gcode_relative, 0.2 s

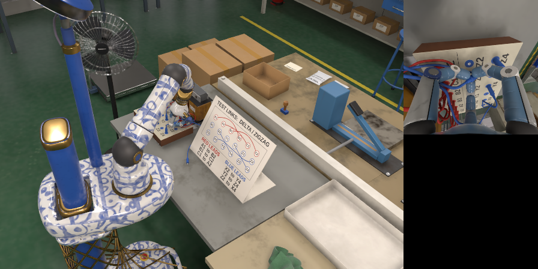R 338 424 69, -25 7 -97, -93 24 26, 9, tips 0 -10 131, 12 4 133, -13 7 133. Base. Camera -19 -1106 1359, 24 72 -65, 95 -30 1

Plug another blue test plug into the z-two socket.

G91 G1 X-0.1 Y-0.1 Z1.2 A0.0 B0.0 C0.0 S0.0
